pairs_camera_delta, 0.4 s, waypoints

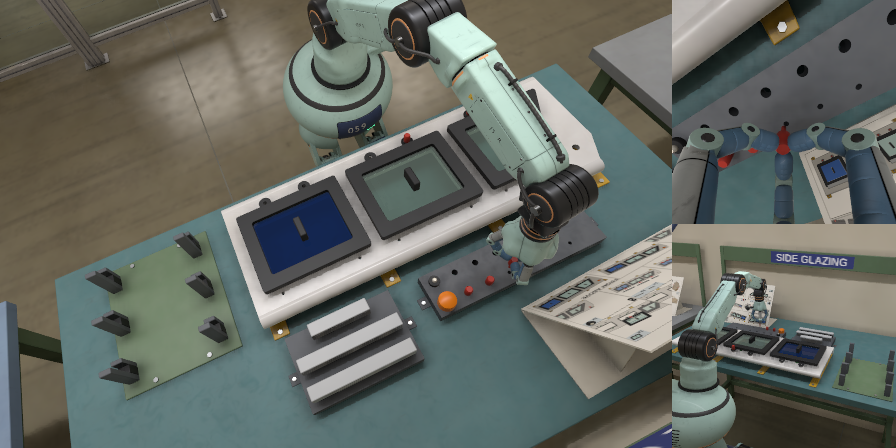R 357 76 822, 11 47 88, 80 48 -36, 11, tips 0 -14 131, 11 6 132, -11 6 131. Base. Camera 866, -11 -46 -88

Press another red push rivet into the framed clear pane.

position x=-48 y=-68 z=-16 rotation rx=+0.1 ry=-0.1 rz=+0.0 grip=-11 thumb thumb_x=+0 thumb_y=+8 thumb_z=-5 index index_x=-12 index_y=-7 index_z=-9 middle middle_x=+12 middle_y=-7 middle_z=-9
